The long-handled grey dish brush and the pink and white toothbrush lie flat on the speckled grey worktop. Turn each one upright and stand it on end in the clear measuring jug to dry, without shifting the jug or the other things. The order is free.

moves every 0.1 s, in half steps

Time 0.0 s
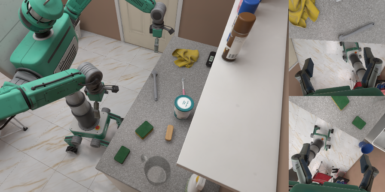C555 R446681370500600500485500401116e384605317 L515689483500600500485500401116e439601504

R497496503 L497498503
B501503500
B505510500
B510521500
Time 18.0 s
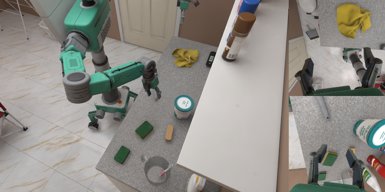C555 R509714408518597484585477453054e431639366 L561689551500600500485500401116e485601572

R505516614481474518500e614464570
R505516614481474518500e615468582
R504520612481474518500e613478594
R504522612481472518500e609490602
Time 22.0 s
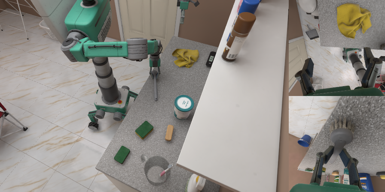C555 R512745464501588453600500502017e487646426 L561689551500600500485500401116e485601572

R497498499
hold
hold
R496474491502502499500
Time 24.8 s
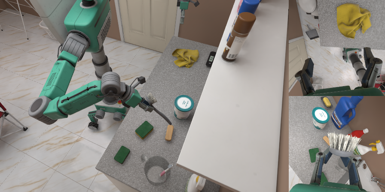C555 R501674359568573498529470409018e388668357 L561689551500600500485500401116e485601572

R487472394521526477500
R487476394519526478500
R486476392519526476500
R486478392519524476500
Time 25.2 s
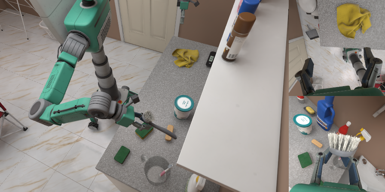C555 R499670336578562495508481402018e384675358 L561689551500600500485500401116e485601572

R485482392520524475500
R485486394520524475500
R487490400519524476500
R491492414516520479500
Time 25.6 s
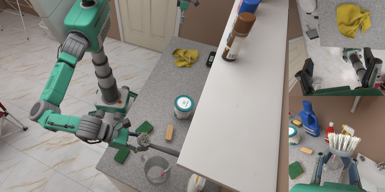C555 R497668314586549489490496401018e383677359 L561689551500600500485500401116e485601572

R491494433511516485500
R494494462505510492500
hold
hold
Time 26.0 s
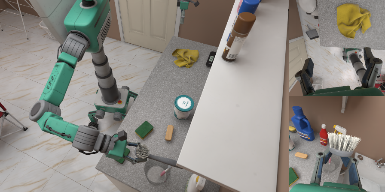C555 R496668306588545486485500401018e383677359 L561689551500600500485500401116e485601572

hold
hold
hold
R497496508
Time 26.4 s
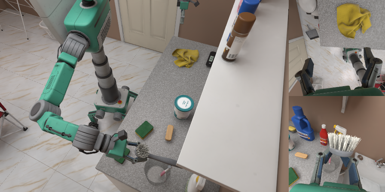C555 R496668307588545486485500401018e383677359 L561689551500600500485500401116e485601572

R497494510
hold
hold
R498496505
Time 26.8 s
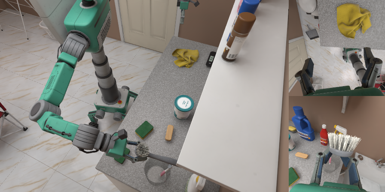C555 R496668307588545486485500401018e383677359 L561689551500600500485500401116e485601572

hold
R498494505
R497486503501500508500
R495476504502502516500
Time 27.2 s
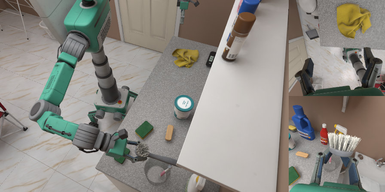C555 R496667307587548487485500401018e384676359 L561689551500600500485500401116e485601572

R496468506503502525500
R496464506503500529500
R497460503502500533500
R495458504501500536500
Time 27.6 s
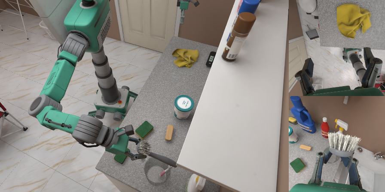C555 R496661307574566487484499401018e390664357 L561689551500600500485500401116e485601572

R495458504501502536500
R493464505503502535500
R491492505503502535500
R491520505501500536500
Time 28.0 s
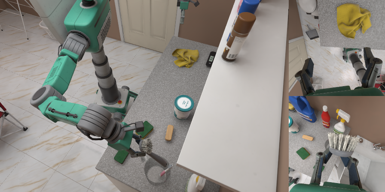C555 R495657308555583488484497401018e400649358 L561689551500600500485500401116e485601572

R493536503501500536500
R494534502502500533500
R495528504502502527500
R493518505502502521500
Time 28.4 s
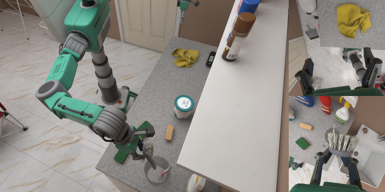C555 R494665308535593489485494401018e408643359 L561689551500600500485500401116e485601572

R493508505
hold
R498496505500500500500
hold
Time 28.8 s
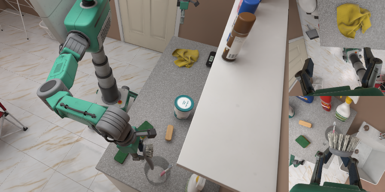C555 R494666308532594490485494401018e410642360 L561689551500600500485500401116e485601572

hold
R495528504
R493564505
R491594504
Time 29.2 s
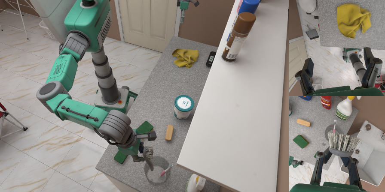C555 R494674308532594489485494401018e408645359 L561689551500600500485500401116e485601572

R493600503
R494606502502500499500
R495604504
R496590506
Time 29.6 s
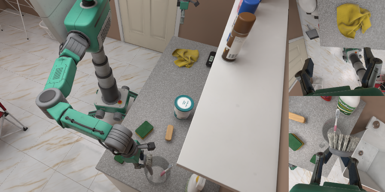C555 R493697308532594490485495401018e403654357 L561689551500600500485500401116e485601572

R496572506499500498500
R495548504
R497530503
R498510505
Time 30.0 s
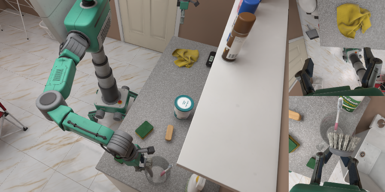C555 R493706308533594490484495401018e401657357 L561689551500600500485500401116e485601572

hold
hold
R496504501
R496504501503500501540
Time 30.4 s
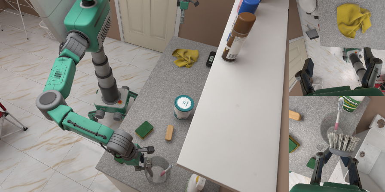C555 R493706308533594490484495401018e401657357 L561689551500600500485500401116e485601572

R496504501503500501540
R496504501501500502540
R497504503501500502540
R497494503500500500530
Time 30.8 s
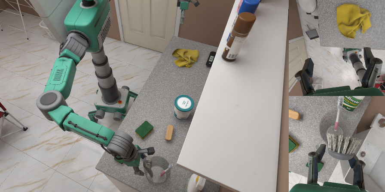C555 R493708308533594490484495401064e401657357 L561689551500600500485500401116e485601572

hold
R494490507
R486474508
R472456511
